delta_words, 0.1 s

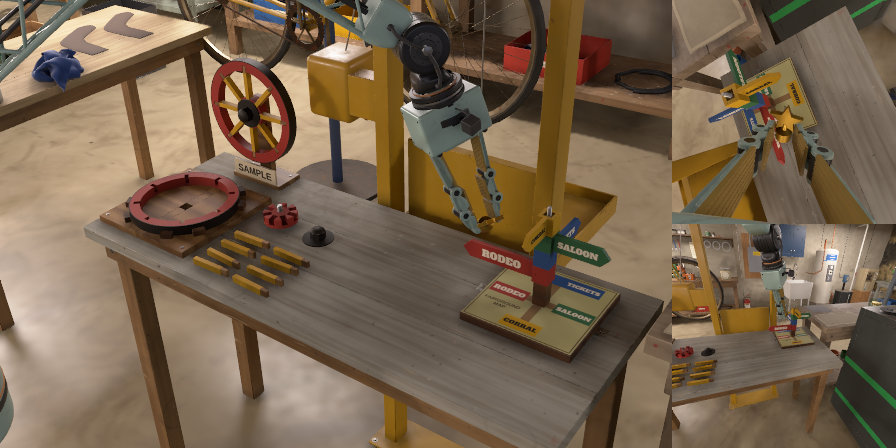R 220 753 1252, 33 95 -2, -89 30 -35, 31. Base. Camera 970, -3 52 85, 100 5 0

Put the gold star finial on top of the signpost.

R right 15 up 15 away 1 tipnear 13 ccw 5 tipright 3 close 11
